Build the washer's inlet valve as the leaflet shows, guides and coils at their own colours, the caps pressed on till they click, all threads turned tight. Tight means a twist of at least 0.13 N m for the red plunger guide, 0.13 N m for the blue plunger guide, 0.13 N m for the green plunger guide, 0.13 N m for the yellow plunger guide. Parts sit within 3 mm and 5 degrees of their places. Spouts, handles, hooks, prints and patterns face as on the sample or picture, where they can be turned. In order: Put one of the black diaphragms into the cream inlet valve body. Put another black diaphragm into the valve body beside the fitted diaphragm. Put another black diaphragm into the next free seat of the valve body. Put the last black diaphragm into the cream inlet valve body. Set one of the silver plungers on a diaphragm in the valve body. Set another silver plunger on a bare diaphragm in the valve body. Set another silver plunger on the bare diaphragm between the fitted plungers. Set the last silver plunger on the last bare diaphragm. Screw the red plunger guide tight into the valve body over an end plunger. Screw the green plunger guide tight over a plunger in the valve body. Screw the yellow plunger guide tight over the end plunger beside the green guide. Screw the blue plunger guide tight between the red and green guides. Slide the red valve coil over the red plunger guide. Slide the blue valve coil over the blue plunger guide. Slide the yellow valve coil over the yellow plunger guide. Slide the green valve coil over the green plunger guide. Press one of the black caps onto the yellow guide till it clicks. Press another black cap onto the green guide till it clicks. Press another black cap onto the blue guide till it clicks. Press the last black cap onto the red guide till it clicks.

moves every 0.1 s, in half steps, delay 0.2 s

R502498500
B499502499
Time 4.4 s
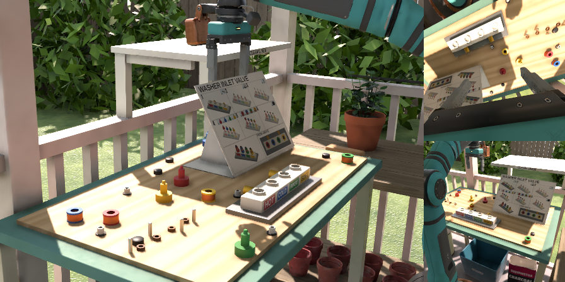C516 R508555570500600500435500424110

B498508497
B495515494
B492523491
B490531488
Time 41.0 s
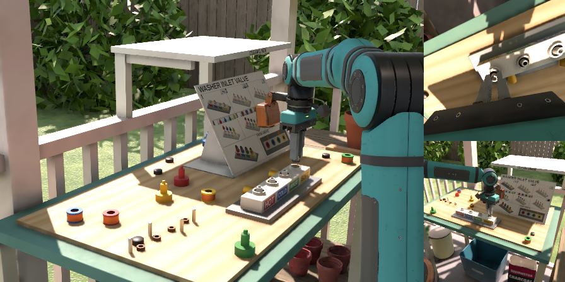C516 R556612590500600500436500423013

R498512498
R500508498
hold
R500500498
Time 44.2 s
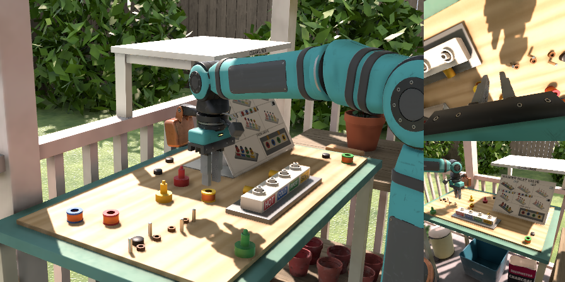C516 R497610533501600500436501423024

R489528489
hold
hold
hold
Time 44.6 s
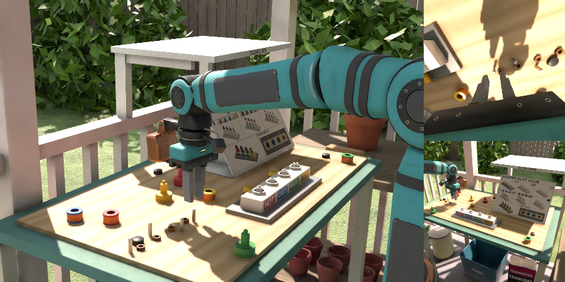C516 R489616525501600500436500423024

hold
hold
R502498500
hold
hold
R502498498
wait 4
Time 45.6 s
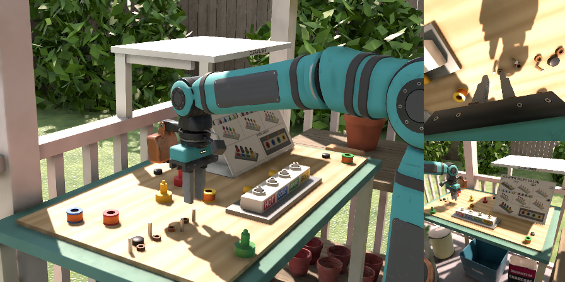C516 R489617525500600500436500423024

hold
R502516500
R502534500
R502544500
R502538498
R502522498
R502510498
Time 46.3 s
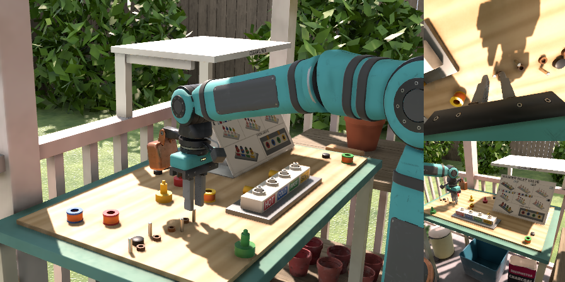C516 R489622526500600500436500423024

hold
hold
R500498498500500500482
hold
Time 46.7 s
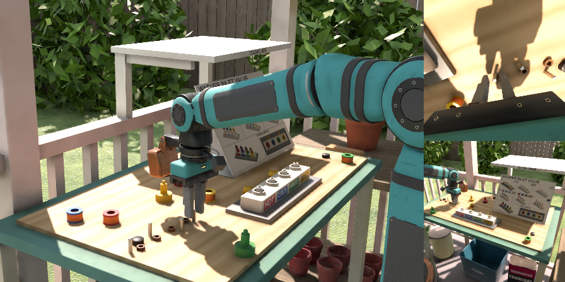C516 R489625526500600500436500423024

hold
hold
hold
R502498500500500500497
hold
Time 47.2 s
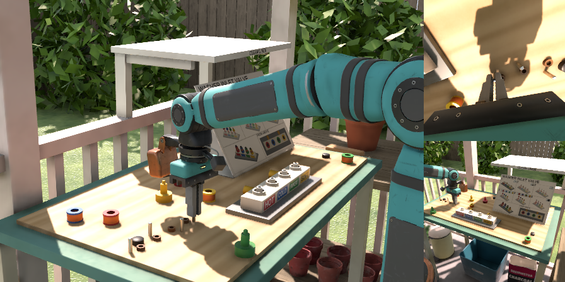C516 R489625526500600500436500423007

hold
hold
R502478498
R506456502
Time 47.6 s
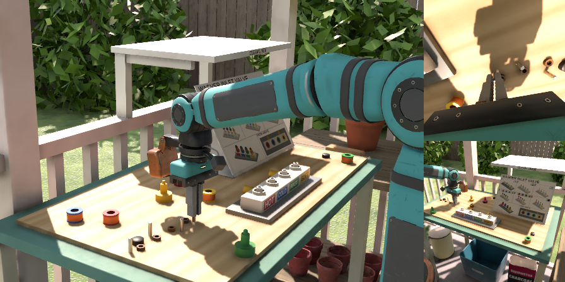C516 R489625526500600500436500423006

R521428516
R540416531
R562418549
R577430562
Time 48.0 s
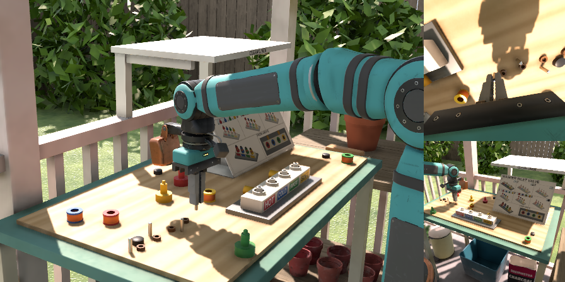C516 R493614528500600500436500423006

R585446571
R588458575
R592470578
R596476580
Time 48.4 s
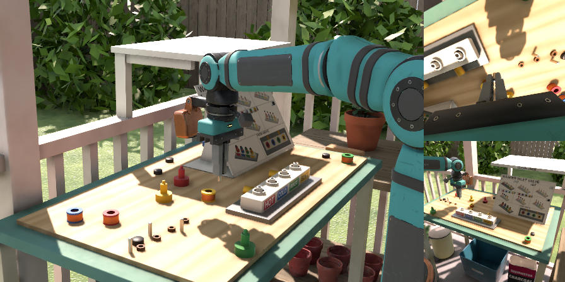C516 R506604539500600499436499423006

R596482580
R596486580
R596488580
R596494580
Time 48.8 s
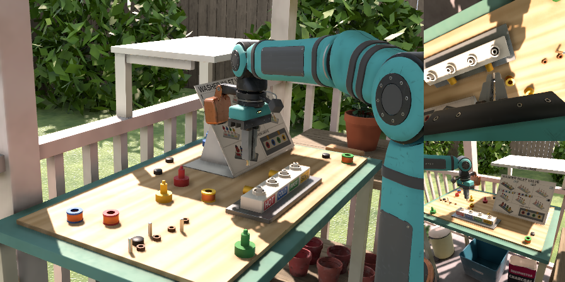C516 R523600554500600499436499423006

R592498576
R583508569
R558520549
R532532527
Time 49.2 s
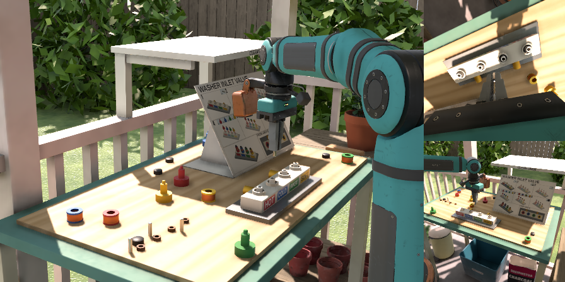C516 R541599569500600499436499423006

R511524507
R504510500
R500500498
hold
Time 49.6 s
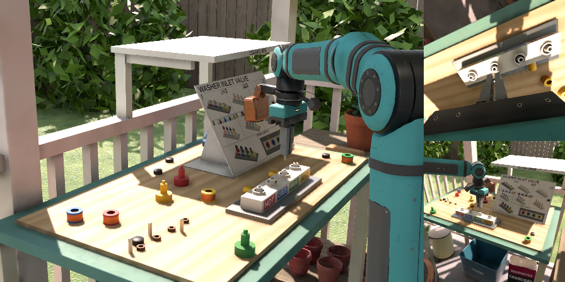C516 R547604574500600499436500423006

hold
hold
hold
R498498496
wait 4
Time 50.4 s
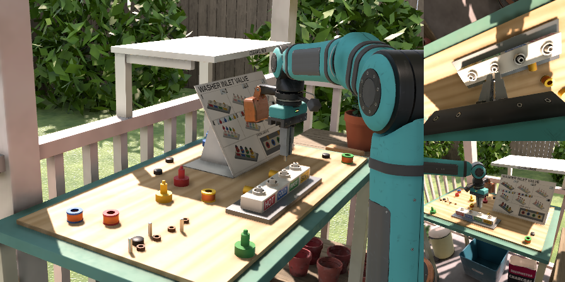C516 R547604574500600500436500423006

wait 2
R498510498
R498524498
R498530498
R500526498
R500520496
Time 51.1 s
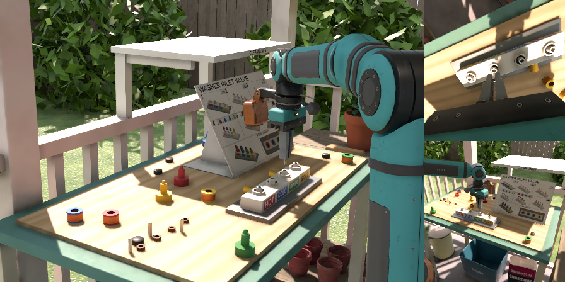C516 R546607574500600499436500423006

R500520496
R500518498
R500516498
hold
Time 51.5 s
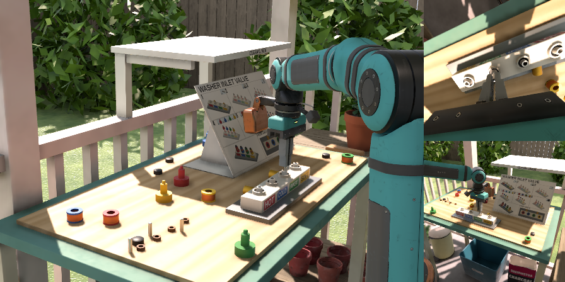C516 R547612574500600500436500423006

R498502498
hold
hold
R500498498
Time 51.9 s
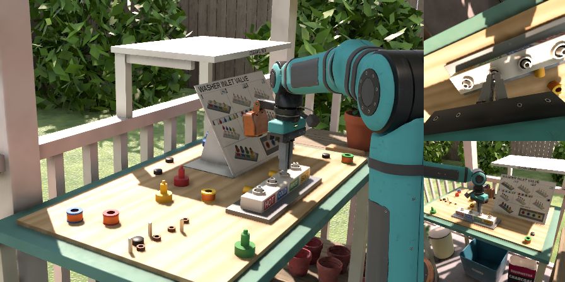C516 R546614574500600500436500423006

R500498498500500500513
hold
hold
hold
hold
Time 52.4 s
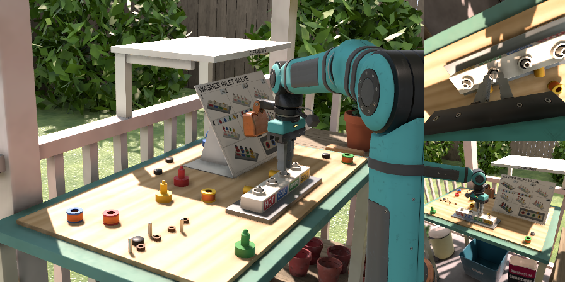C516 R546614574500600499436500423019

hold
R500478496
R496458494
R478444476
R455446456502500500504
R433462432
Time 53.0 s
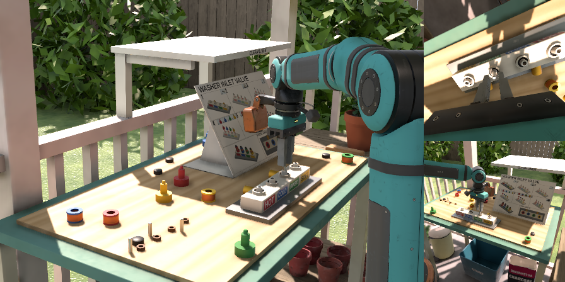C516 R546609574500600499436500423019

R418478417
R413494413
R411498410
R411502410
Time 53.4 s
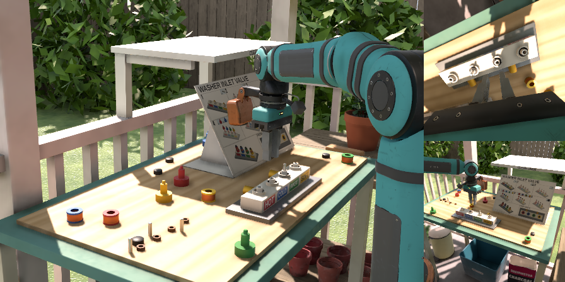C516 R531603560501600500436501423023

R411502410
R411504412
R411506412
R411506412
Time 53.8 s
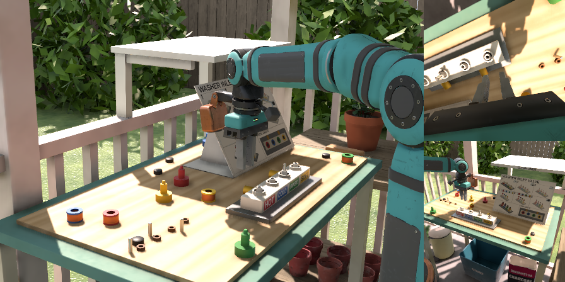C516 R517604545501600501436501423023

R413508411
R413512413
R413518413
R416528419
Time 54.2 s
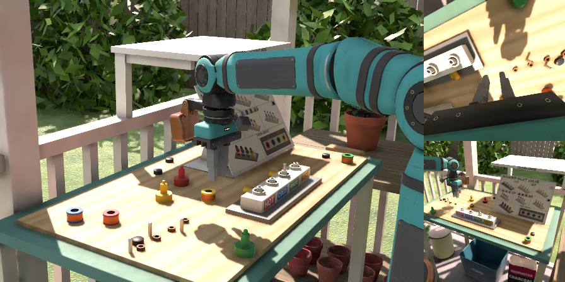C516 R500605529501600501436501423023

R426538426
R450544448
R472542472
R491528489
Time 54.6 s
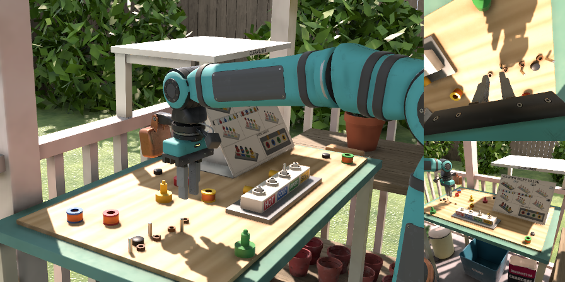C516 R485611515501600501436501423023

hold
hold
hold
hold
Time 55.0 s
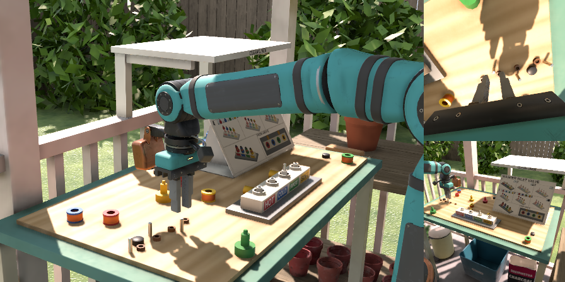C516 R483616512500600500436500423023

hold
hold
R502498500
hold
hold
R502498500
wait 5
R502518498
R504536498
R504544498
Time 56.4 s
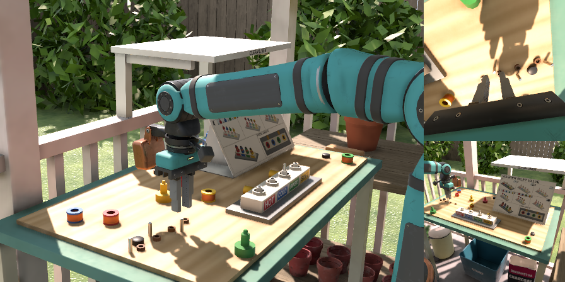C516 R483616513500600500436500423023

R502538498
R502524498
R502512498
hold
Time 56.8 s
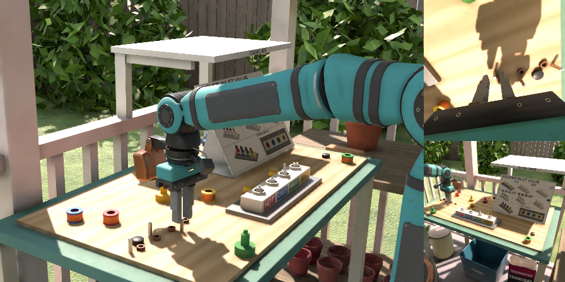C516 R483623513500600500436500423023

hold
R500498498500500500483
hold
hold
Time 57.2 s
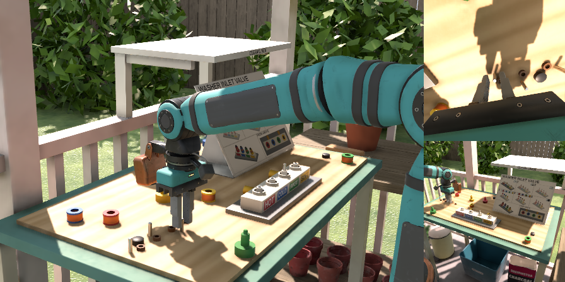C516 R483625513500600500436500423023

hold
hold
R502498500500500502497
hold
hold
